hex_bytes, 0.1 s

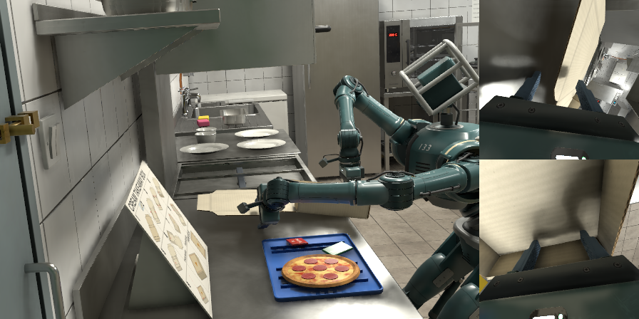R 329 565 1844, 0 100 0, -5 0 100, 79. L 26 528 1657, -23 52 82, -3 -85 53, 70. Base. Camera 575, -1 21 98, 100 7 0

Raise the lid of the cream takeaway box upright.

86880576080585680148C7F38188218008008005DD800800800
